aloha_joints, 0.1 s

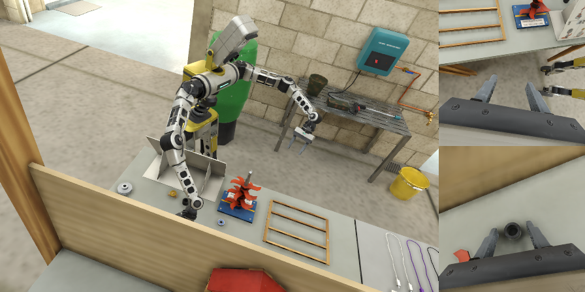R joints 64 57 -113 57 -139 52 119, 441 -645 26, 15 -71 -68, -98 -20 0, 60. L joints 88 32 -97 59 -59 70 -70, 576 145 219, -1 -50 -87, -100 1 0, 60. Torso joints 469. Base. Camera 811 -1104 1169, -37 65 -66, 76 62 18
[1.529, 0.551, -1.690, 1.024, -1.030, 1.223, -1.230, 0.55, 1.116, 1.001, -1.967, 0.988, -2.423, 0.902, 2.082, 0.55, 0.469, 0.000, 0.000, 0.000]

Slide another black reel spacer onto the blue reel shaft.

[1.529, 0.551, -1.690, 1.024, -1.030, 1.223, -1.230, 0.55, 1.109, 0.994, -1.966, 0.977, -2.422, 0.896, 2.083, 0.55, 0.469, 0.000, 0.000, 0.000]
